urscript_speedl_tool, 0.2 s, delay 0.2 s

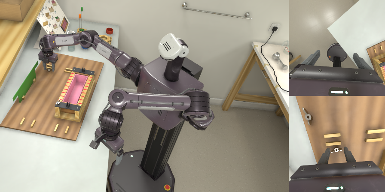R -435 1244 1437, 0 100 -1, 99 -1 -12, 46. L 13 953 628, 0 100 0, -75 0 66, 110. Base. Camera 1280, 12 69 71, 99 -17 0

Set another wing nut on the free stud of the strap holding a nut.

speedl(in_tool([0.000, 0.000, 0.000, 0.00, 0.00, 0.00]), a=5) # right
rq_move(148) # right
speedl(in_tool([0.000, 0.000, 0.000, 0.00, 0.00, 0.00]), a=5) # left
rq_move(0) # left
set_base([0.000, 0.000, 0.00])
